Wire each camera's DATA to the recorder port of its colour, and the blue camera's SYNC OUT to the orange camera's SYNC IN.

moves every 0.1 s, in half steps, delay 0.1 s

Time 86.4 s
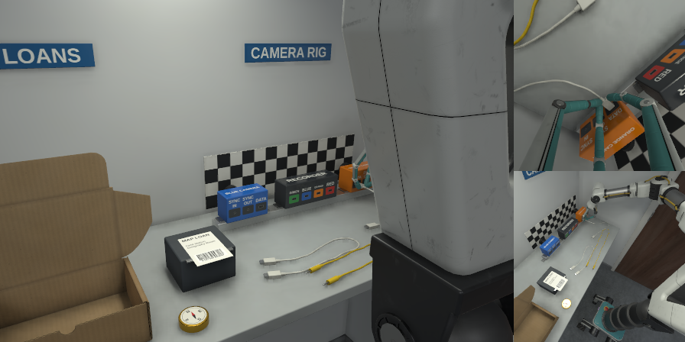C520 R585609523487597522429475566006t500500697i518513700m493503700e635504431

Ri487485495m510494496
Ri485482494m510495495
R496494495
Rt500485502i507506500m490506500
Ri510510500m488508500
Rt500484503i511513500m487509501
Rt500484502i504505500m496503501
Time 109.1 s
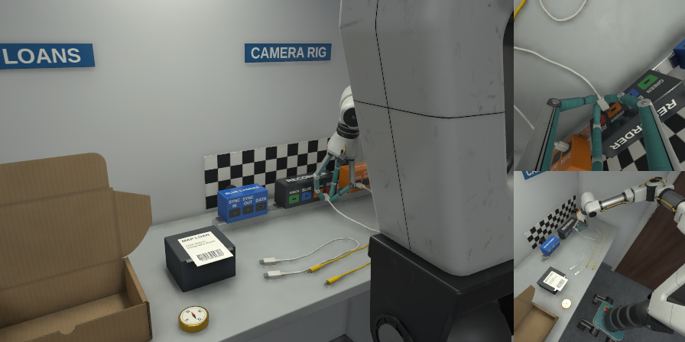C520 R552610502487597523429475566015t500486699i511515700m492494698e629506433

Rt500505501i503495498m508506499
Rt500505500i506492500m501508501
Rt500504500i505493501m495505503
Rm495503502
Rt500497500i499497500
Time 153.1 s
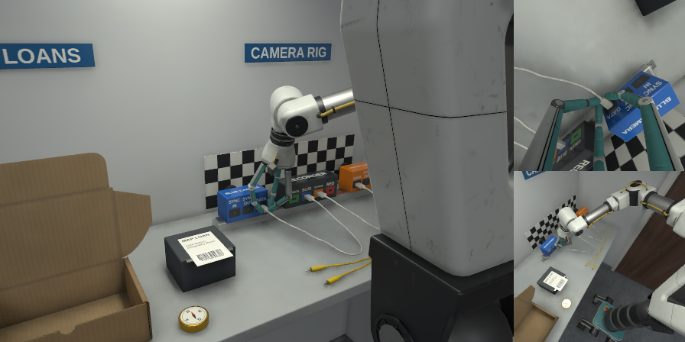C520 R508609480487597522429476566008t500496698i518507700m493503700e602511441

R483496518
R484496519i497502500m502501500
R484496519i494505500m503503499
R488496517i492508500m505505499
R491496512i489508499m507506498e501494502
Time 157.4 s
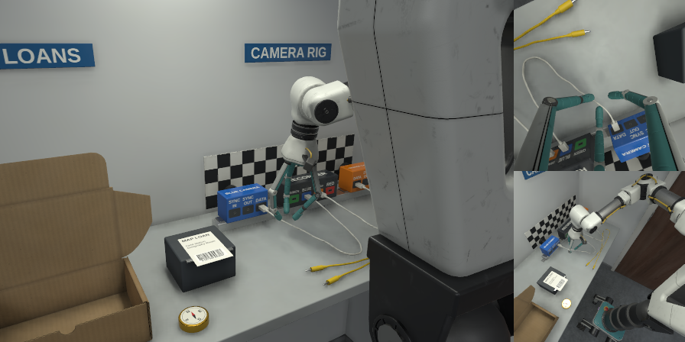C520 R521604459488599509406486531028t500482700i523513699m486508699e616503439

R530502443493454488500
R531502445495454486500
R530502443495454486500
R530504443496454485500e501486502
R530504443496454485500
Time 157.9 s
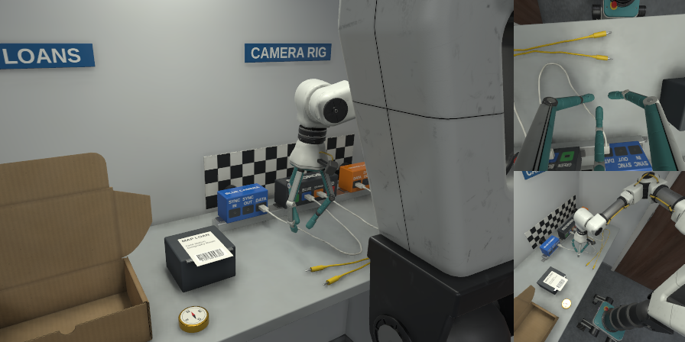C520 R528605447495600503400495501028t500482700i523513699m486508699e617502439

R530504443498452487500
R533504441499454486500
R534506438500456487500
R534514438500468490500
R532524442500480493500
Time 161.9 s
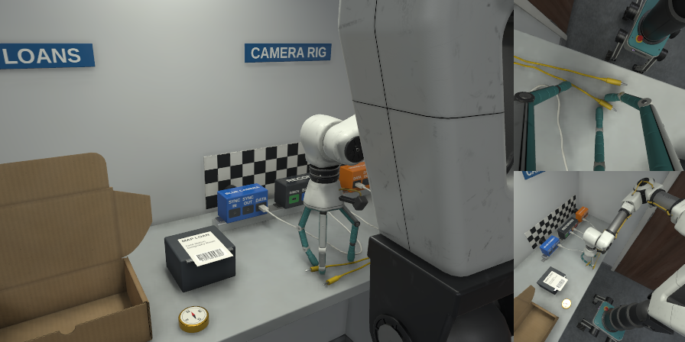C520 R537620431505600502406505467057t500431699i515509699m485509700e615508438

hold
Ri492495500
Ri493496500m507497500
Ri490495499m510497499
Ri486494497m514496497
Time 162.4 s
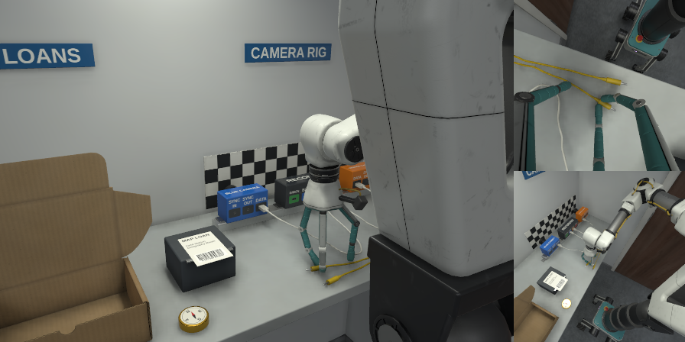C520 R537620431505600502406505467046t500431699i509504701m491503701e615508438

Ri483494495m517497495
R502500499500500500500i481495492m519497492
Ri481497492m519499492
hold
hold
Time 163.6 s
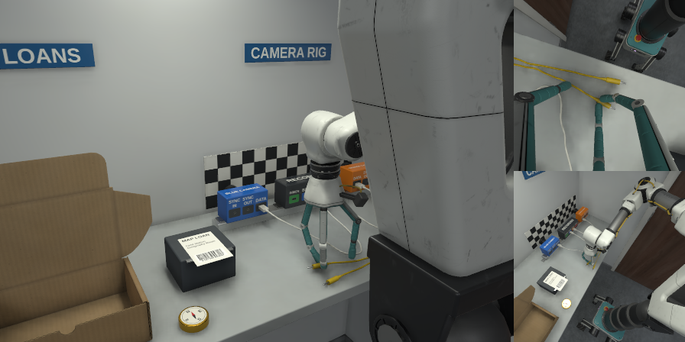C520 R537616431505600501404505473045t500431699i508503701m492503700e617506438

R492440503500548500500
R487444510500550500500
R479450518500550500500e496476505
R471460524500552500500
R465472531500552500500
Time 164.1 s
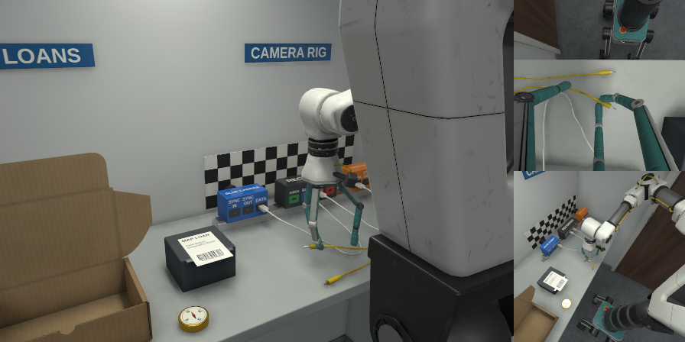C520 R535606433505600500400505506045t500431699i508502701m492503700e617502439

R461484534499552498500
R460490537500552500500
R459496538500552500500
R459496538502552499500
R459498538502552499500
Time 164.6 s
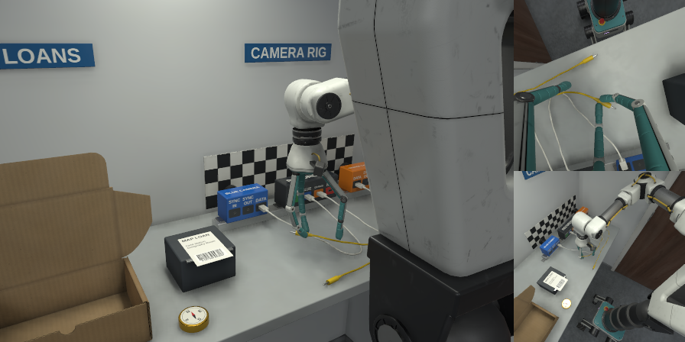C520 R527604441505600497409505541045t500431699i508502701m492503700e611503440

R459498538500552500500
R459498538501552502500
R459498538501552502500e466506505
R459496538501552502500e466504505
R457496539501552502500e462502506
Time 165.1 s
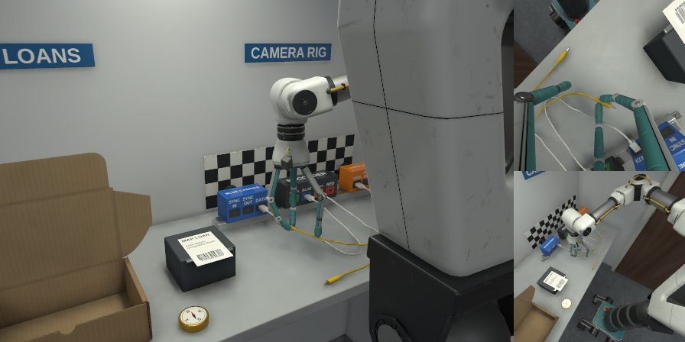C520 R519604449504600496429505570045t500431699i508502701m492503700e603505442

R452496543501550502500
R440500557500538500500
R430502570500526500500
R428510574
R436516568
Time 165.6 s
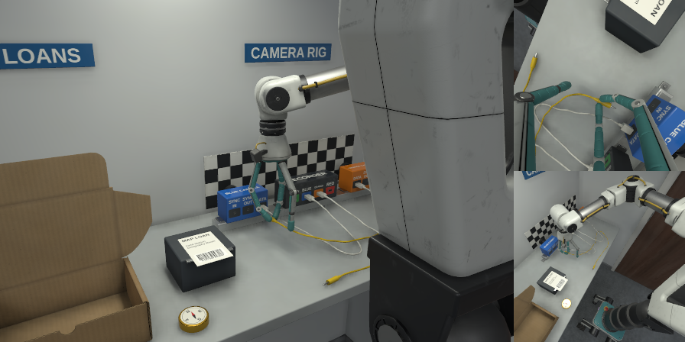C520 R507605461502600495449506586045t500431699i508502701m492503700e591506443

R453520555
R469520538503500500500
R482514523
hold
hold
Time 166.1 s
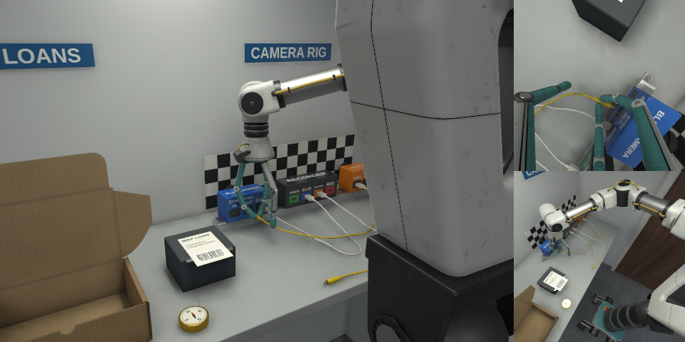C520 R501608469503600495449505586045t500431699i508502701m492503700e582509442

hold
hold
R497496500503508500500
R495494504504516502500e503496500
R495494504504516502500
hold
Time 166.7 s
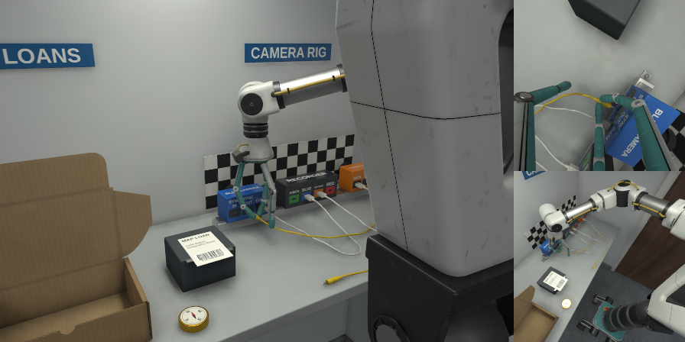C520 R500608470502600497453504588045t500431699i508502701m492503700e582509442

hold
hold
hold
R500498500
R498498501
R496498505
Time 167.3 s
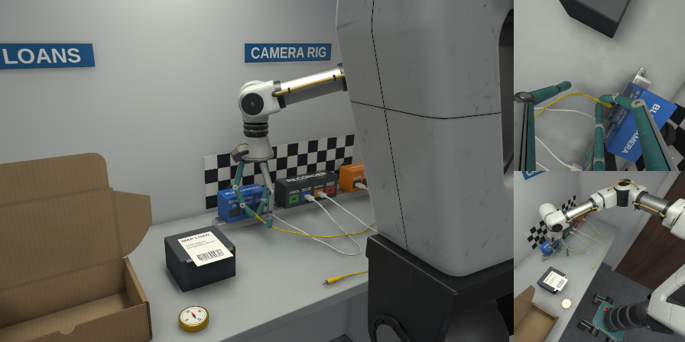C520 R500608471501600497456503590045t500431699i508502701m492503700e582508442

R494498505
R493496508
R494496505
R495496504
hold
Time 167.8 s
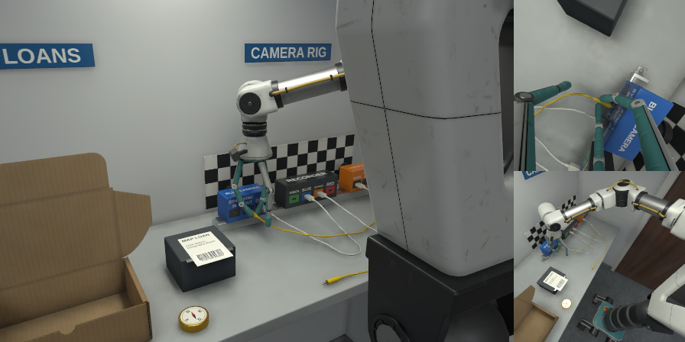C520 R499608472501600497456503590045t500431699i508502700m492503700e581509442

hold
hold
R497498502
R495498504
R494496505
R494496505
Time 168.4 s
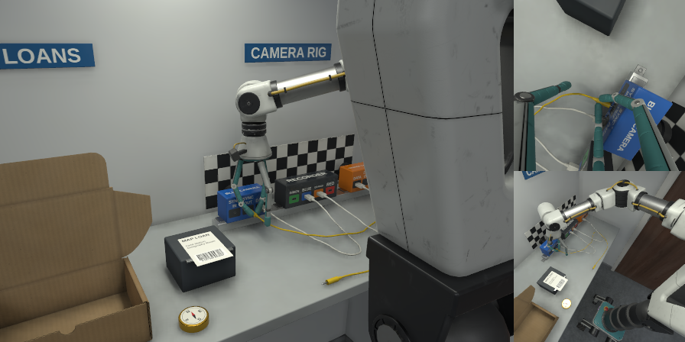C520 R499608473501600497456503590044t500431699i508500700m492502700e580509442

R492496506
hold
R494496505
hold
hold
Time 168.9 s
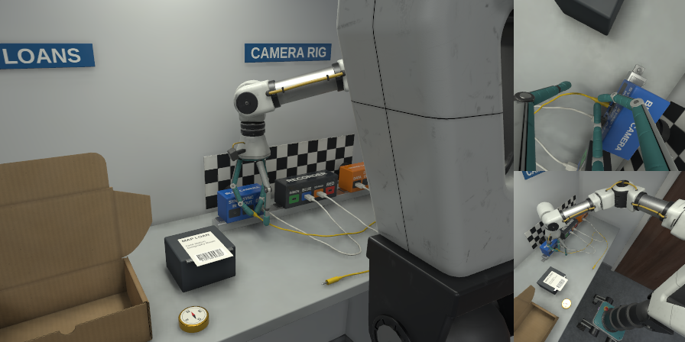C520 R499608474501600497456503590044t500431699i508498699m492500699e579509442

R497496502
hold
hold
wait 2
R494496502
R494496505
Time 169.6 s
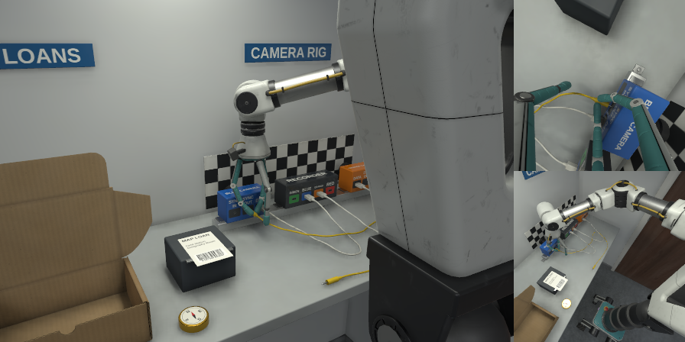C520 R499608474501600497456503590044t500431699i507498699m492500699e579509442

R492498503
R494498502
R494496502
hold
hold
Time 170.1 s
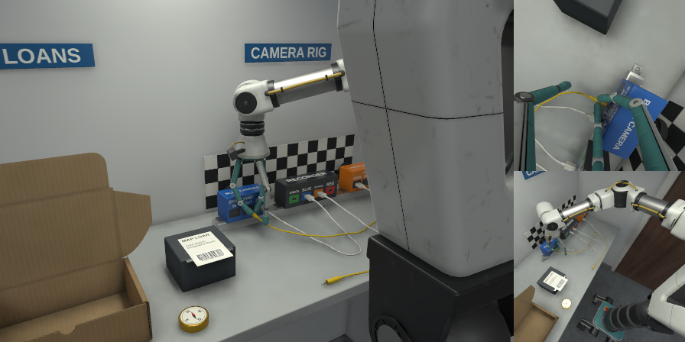C520 R498608474501600497456503590044t500431699i507497699m492500699e578509442

hold
hold
hold
hold
R494496502
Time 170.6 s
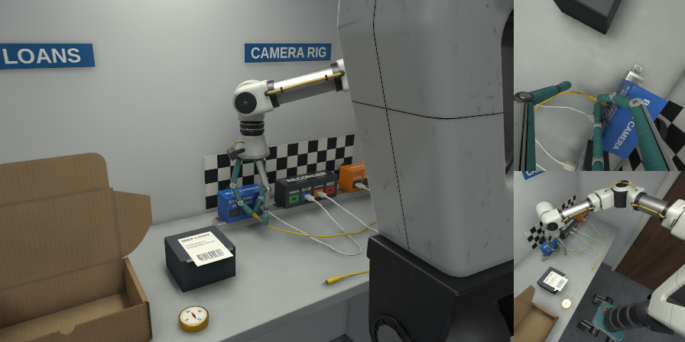C520 R498608474501600497456503590044t500431699i506496699m491501700e578509442

hold
R492496503
Ri498512501m505505500
R492496506i498519501m508507500
Ri501521501m511509499
Ri504523501m511508498
Ri507524502m509506497
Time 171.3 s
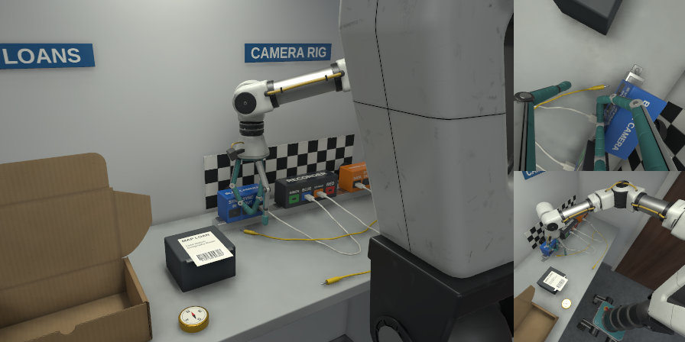C520 R498608474501600498455502589041t500431699i505499698m497506700e578509442

Ri508525503m506503497
hold
hold
R493494500499494498500
R496496491499484498500
R499498486496472498500
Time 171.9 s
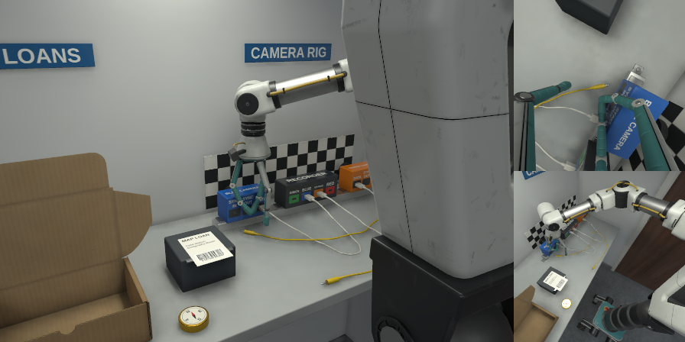C520 R498608474501600499454502589044t500431699i507503699m499507698e580509442

R501500482496460498500i497497500m494494501
R504504482496454498500i492487498m489489502e501494502
R507508480496450495500i493481498m491492502
R512510479498450497500m500500501
R513512480498448497500m504504500
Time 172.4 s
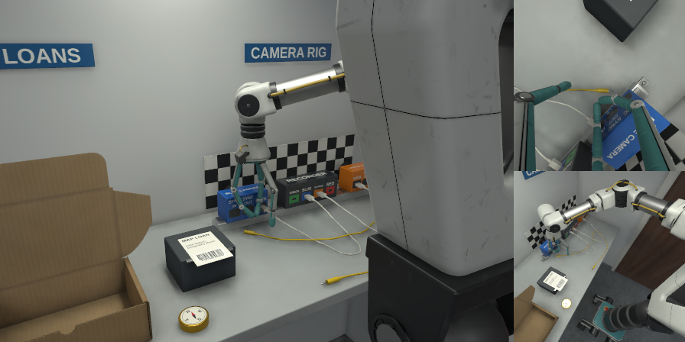C520 R499609471502600497431503572043t500431699i503497699m490499700e580508442

R514514485499448498500
R510516487499450498500m502502499
R510518487499456498500
R510518490499466498500
R508514491499478498500
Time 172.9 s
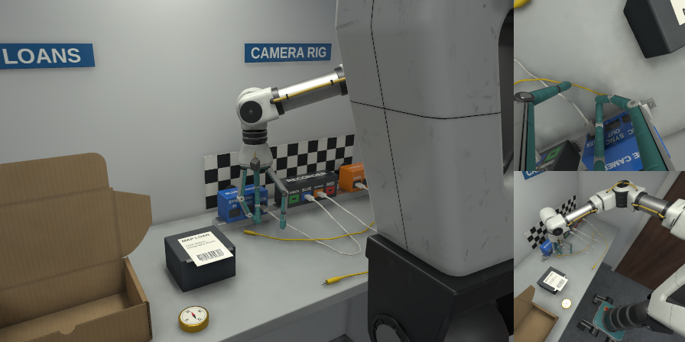C520 R502613468504600497411505545042t500431699i503495699m494504699e581510442

hold
hold
hold
hold
Ri501503500m498501500
Ri503507500
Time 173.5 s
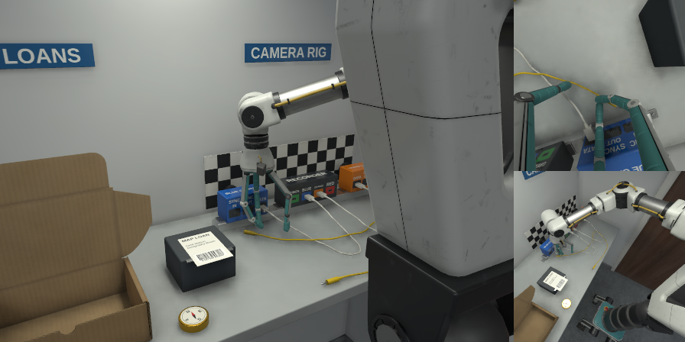C520 R503614468505600497408506539042t500431699i503496699m494504699e581510442

Ri504508501
hold
hold
Ri501502500
Ri501501500
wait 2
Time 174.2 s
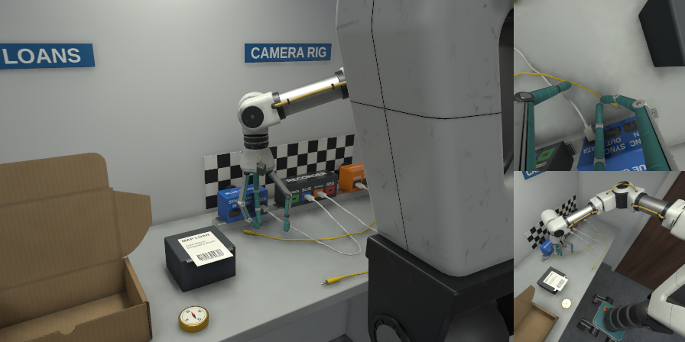C520 R503614468505600497408506539043t500431699i506503700m494504699e581510442

Ri498499500m502499500
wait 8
R504510492503498500500
R509522486
R511530484
R506530488
R504520485503506500500e502508499
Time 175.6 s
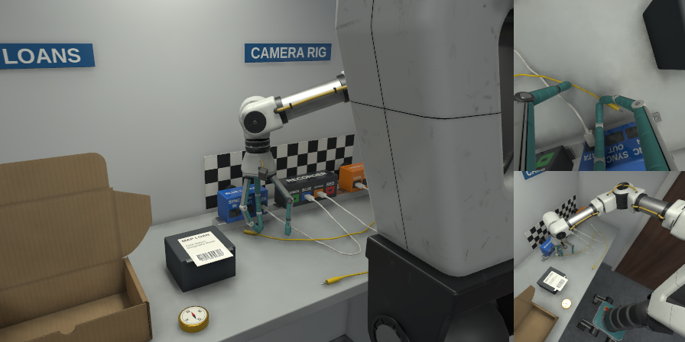C520 R504618466505600498408505538043t500431699i506503700m494504699e582512441

R502512476500512500500
R504502465500520500500
R507500460500524500500
R506498461500522500500
R506496468500518500500
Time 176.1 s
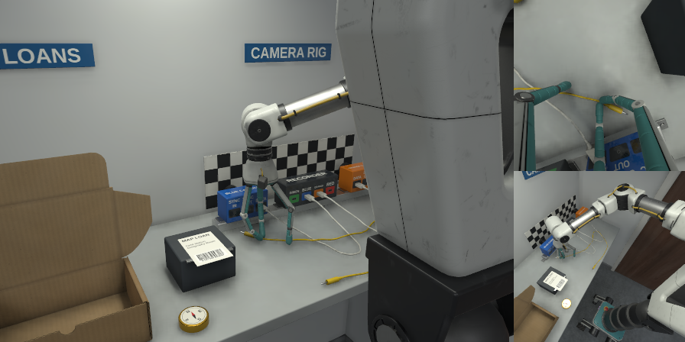C520 R505620461505600498412505548043t500431699i506503700m494504699e584513441

R502486479500512500500
R499476488
R492466499
R484462505
R480466507
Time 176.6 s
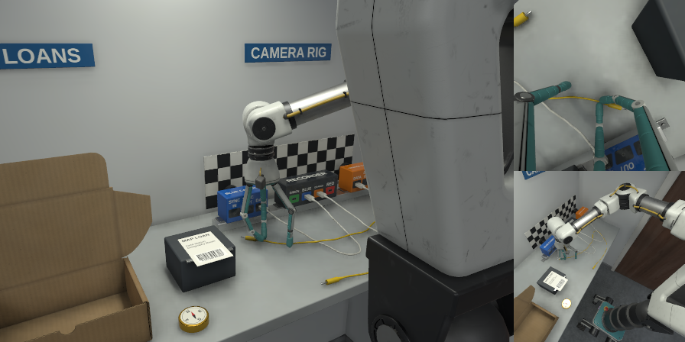C520 R505617459504600498416505553043t500431699i506503700m494504699e586512442

R480472507
R486482505
R492490503
hold
hold
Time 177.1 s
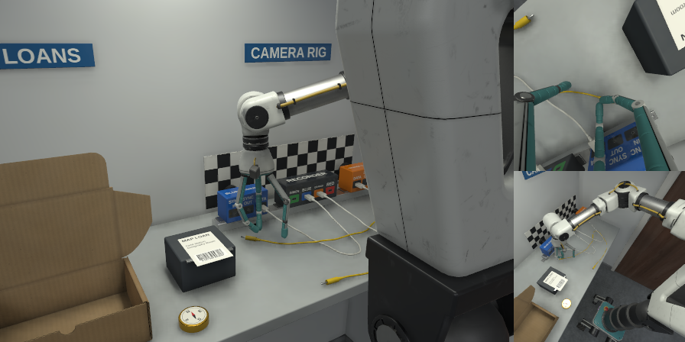C520 R502613460504600498416505553043t500431699i506503700m494504699e583510442

hold
Ri509506500m491505500
hold
hold
Ri503501500
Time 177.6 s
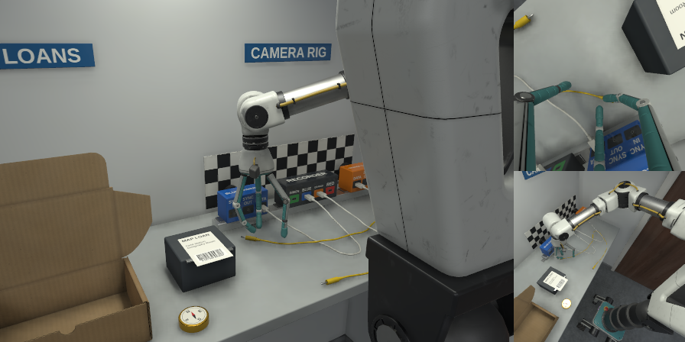C520 R502613460504600498416505553056t500431699i514509700m486508699e583510442

hold
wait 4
R496506498500486500500
R494516499500470500500e489502498
R493524500500460500500
R493528500500458500500
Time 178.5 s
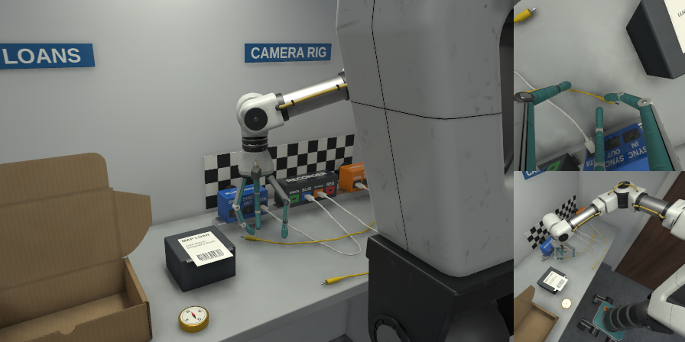C520 R501615460505600498410505543057t500431699i515509700m485509699e582511442

R493530500500468500500
R496532498
R499522498
hold
hold
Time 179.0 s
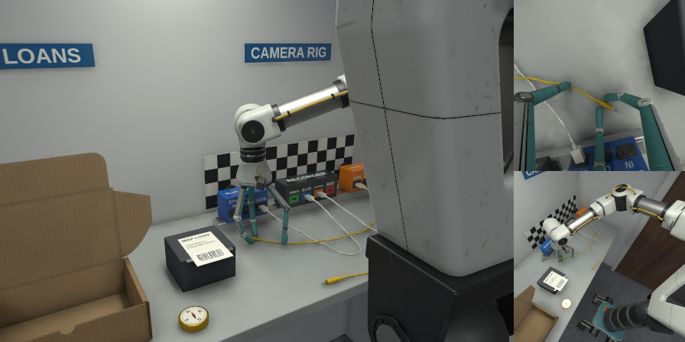C520 R501620461505600498405505530056t500431699i515508699m485509699e580513441

Ri500501500
Rm499501500
hold
Ri500502500m498501501
R499496498
R499494498i500502501
Ri501500501m498501502
Ri500499500
Rm499500500
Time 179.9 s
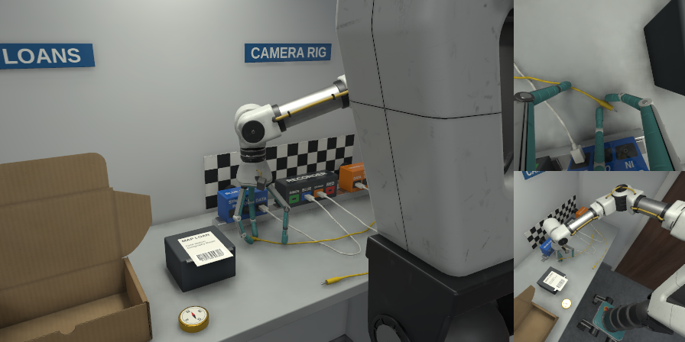C520 R501620461505600498405505530058t500431699i516510700m484509700e580513441

Rm500499499
Ri500499500m501499498
Ri490494500m511494499
hold
hold
Ri493496499m507497499
